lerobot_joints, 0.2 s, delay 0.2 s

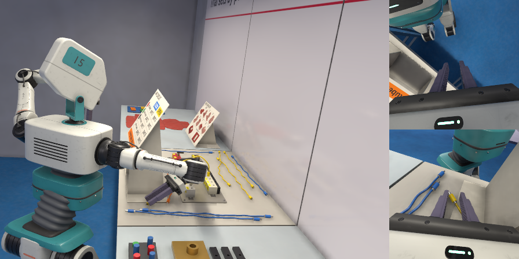R joints 81 83 -102 104 -44 100 -120, 214 -309 19, -63 58 -52, 68 74 1, 32. L joints 141 37 -101 108 -43 99 -114, 319 142 262, -5 0 -100, 7 100 0, 32. Torso joints 293. Base. Camera -1082 -950 752, 91 33 -25, 36 -93 11
{"right_j1.pos": 81.3, "right_j2.pos": 82.8, "right_j3.pos": -101.5, "right_j4.pos": 103.7, "right_j5.pos": -44.4, "right_j6.pos": 99.9, "right_j7.pos": -120.3, "right_grip.pos": 25, "left_j1.pos": 140.9, "left_j2.pos": 37.2, "left_j3.pos": -101.1, "left_j4.pos": 107.7, "left_j5.pos": -42.9, "left_j6.pos": 98.9, "left_j7.pos": -114.3, "left_grip.pos": 25, "t1.pos": 293.3, "forward.pos": 0.0, "left.pos": 0.0, "turn_left.pos": 0.0}

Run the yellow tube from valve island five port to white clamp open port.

{"right_j1.pos": 81.3, "right_j2.pos": 82.8, "right_j3.pos": -101.6, "right_j4.pos": 103.8, "right_j5.pos": -45.2, "right_j6.pos": 99.6, "right_j7.pos": -120.1, "right_grip.pos": 0, "left_j1.pos": 140.9, "left_j2.pos": 37.0, "left_j3.pos": -101.0, "left_j4.pos": 107.5, "left_j5.pos": -42.8, "left_j6.pos": 99.0, "left_j7.pos": -114.3, "left_grip.pos": 25, "t1.pos": 292.7, "forward.pos": -0.1, "left.pos": 0.0, "turn_left.pos": 0.0}
